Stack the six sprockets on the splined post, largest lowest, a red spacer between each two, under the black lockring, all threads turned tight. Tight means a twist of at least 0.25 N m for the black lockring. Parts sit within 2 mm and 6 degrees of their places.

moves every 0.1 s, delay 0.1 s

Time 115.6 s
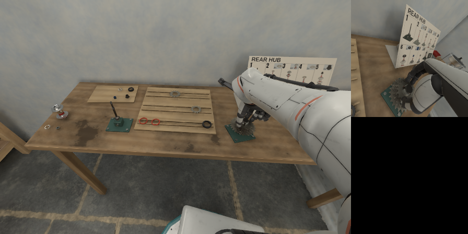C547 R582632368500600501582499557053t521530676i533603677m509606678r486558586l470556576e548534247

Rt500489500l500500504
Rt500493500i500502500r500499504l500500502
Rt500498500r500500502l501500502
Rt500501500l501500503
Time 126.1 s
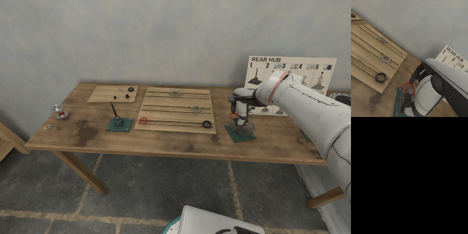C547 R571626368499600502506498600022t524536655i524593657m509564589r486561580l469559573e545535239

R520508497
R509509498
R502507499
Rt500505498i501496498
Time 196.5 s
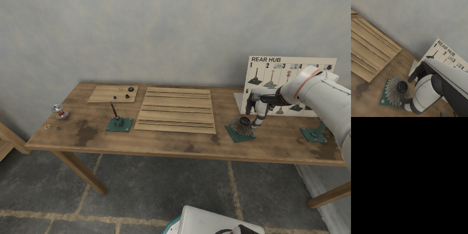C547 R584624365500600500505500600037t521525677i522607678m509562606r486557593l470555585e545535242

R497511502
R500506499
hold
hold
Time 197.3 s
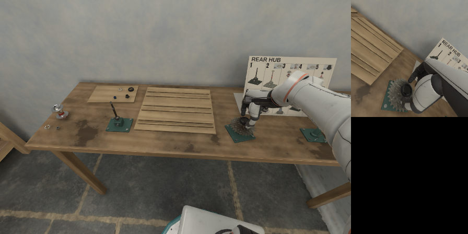C547 R582629368500600500505500600032t522530677i522603678m509562606r486557593l470555585e546534244

Rt500505500
Rt500505500i500495500
Rt500500499i500495500
Rt500507499i500494499m500500499
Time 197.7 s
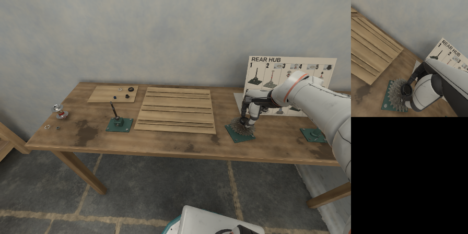C547 R582629368500600500505500600025t521534677i522599678m509562606r486557593l470555585e546534244

Rt501521495i502481495m500500496r500500497l500501497
Rt503534490i504470490m500499495r500500496l501500496
Rt503537488i505467488m500500495r500500496l501501496
Rt503537488i505466488m500500495r500500496l501501496
Rt503532490i504471490m500500496r500500496
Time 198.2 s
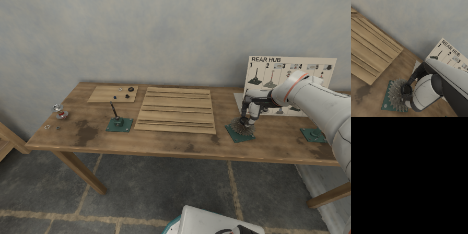C547 R581628368500600500505500600018t522538676i522594677m509562600r486557590l470556581e546534244

Rt502526491i503475491m500500496r500501496l500501497
Rt502527491i503474491m500500496r500501496l500501497
Ri504474491m500500496r500501496l500501497
R501505499500505500500m500500496r499501496l500501497
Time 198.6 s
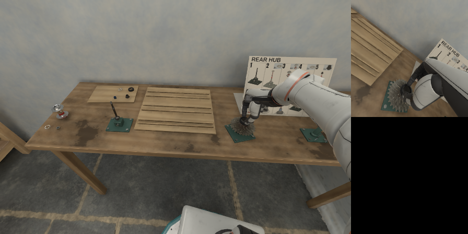C546 R581627368500600500505500600009t522545675i522589676m510562595r486558585l470557577e546534244

R501505499499513500500
R500506499499519500500m500501497r499502498l500501498
R500506498500520500500
R500506498499520500500
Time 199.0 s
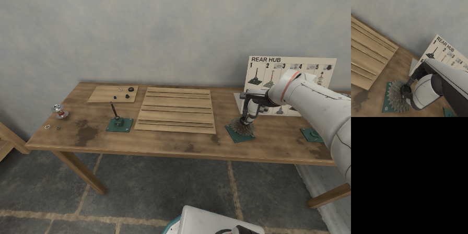C546 R582627368499600500522500598009t521545675i523589676m510562590r486559581l469559573e546535242

R500506499499521500500m500501499r500502499
R500506499499522499500
R500505499499521499500
R500505499498521500500
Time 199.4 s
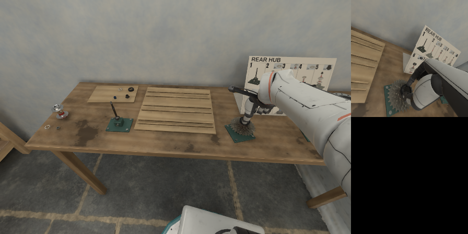C546 R581627368499600501551499586010t521545675i523589676m510564589r486561580l469559573e546535240

R501505499499521500500
R500505499499522500500
R500505499499522500500
R500505499498521500500
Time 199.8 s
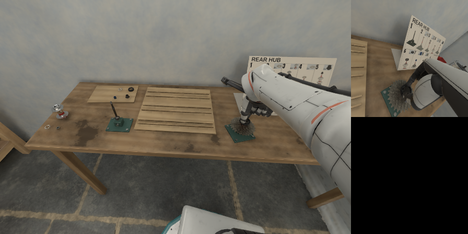C546 R582627368499600501575500566010t520545675i523589676m510564589r486561580l469559573e548534243

R500505499498521500500
R500505499498521500500
R500505499499521500500
R500505498499521500500
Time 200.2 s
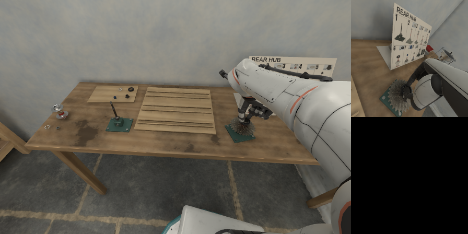C546 R582627368500600501592500539010t520545675i523589676m510564589r486561580l469559573e548534251

R500505498498522501500
R500505499498522501500
R499505499499522501500
R499505498499522501500
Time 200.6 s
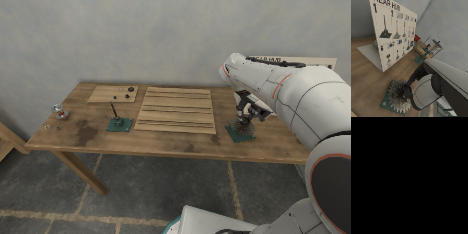C547 R582627368500600501600500508010t519545675i524589677m510564589r486561580l469559573e548535260

R499505498498522501500
R499505498498522501500
R499505498499522501500
R499505498499522502500
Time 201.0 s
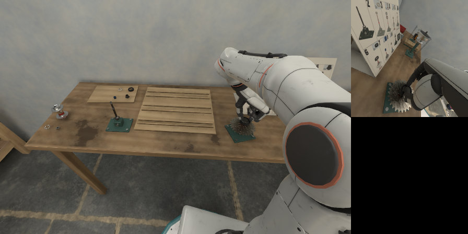C547 R582627368501600501597499477010t518546675i524589677m510564589r486561580l469559573e548537270

R499505498499522502500
R499505498499518502500
R498505498499510502500
hold
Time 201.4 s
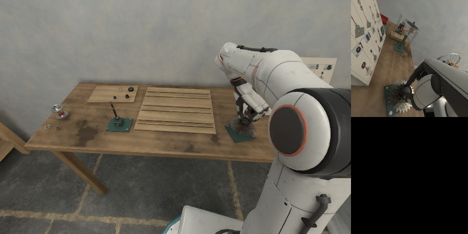C547 R582627368501600501588499452009t517546675i524589677m510564589r486561580l469559573e549540279

R498505498
hold
R500499499500500500500
hold
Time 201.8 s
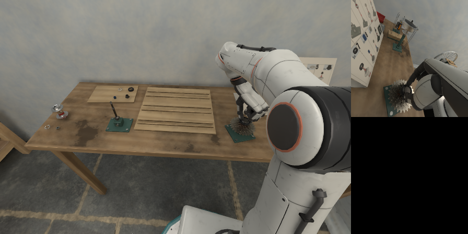C547 R582627368501600500585499448009t516546675i524589677m510564589r486561580l469559573e549540280

hold
hold
Rt507524492i502476490m500500501
Rt506509497i500490496m500499505r500499502l501499502
Rt505486502i498512501m499498512r500497509l501497507
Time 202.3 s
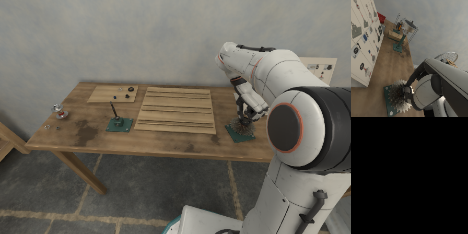C547 R582627368502600500586499449009t516546675i524589677m510564589r486561580l469559573e549540280

Rt505473502i498525501m499501511r500497512l502496508
Rt504470502i498527502m500497507r500498509l501498508
Ri499514501m500499505r500498504l500500505
Rt500495500m500499504r500500503l500500502
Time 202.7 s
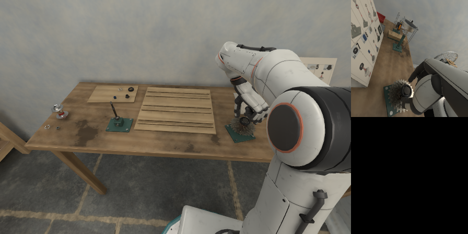C547 R582627368501600500586499448043t521522677i522612678m509562601r486558591l470555581e549540280

Rt499501500r500500502l500500502
hold
hold
R500498499
R500493499500501501500
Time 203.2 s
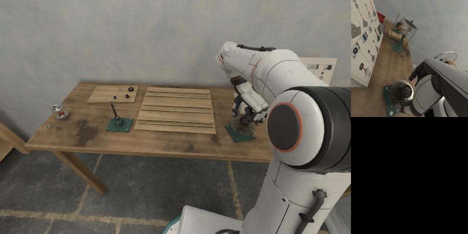C547 R582627368501600500585499448049t521518676i521615678m509561605r486557594l469555585e549540280

R499484498
R500472498500501501500
R500462499
R501461499
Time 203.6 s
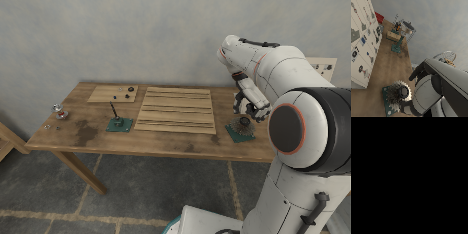C547 R582620368500600500585500447049t521518676i521615678m509561605r486557594l469555585e549539279

R501466499
R501474499
R500483499
R500492499
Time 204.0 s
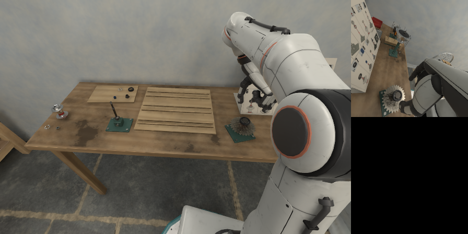C547 R582606368500600500585500447049t521518676i521615678m509561605r486557594l469555585e549539278

hold
hold
hold
hold
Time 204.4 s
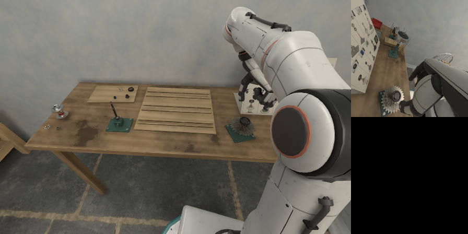C547 R582604368500600500585500447049t521518676i521615678m509561605r486557594l469555585e549539278

hold
hold
hold
hold
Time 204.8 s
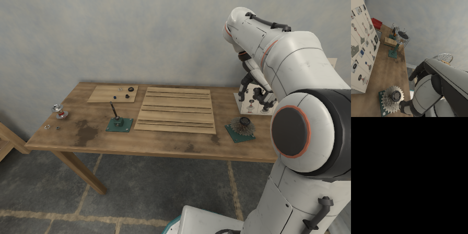C547 R582604368500600500585500447049t521518676i521615678m509561605r486557594l469555585e549539278

hold
hold
hold
hold
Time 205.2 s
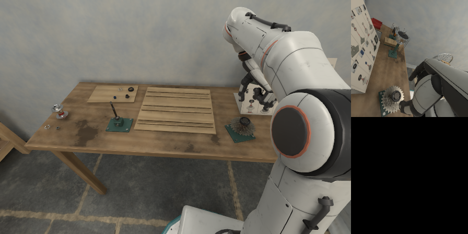C547 R582604368500600500585500447049t521518676i521615678m509561605r486557594l469555585e549539278

done
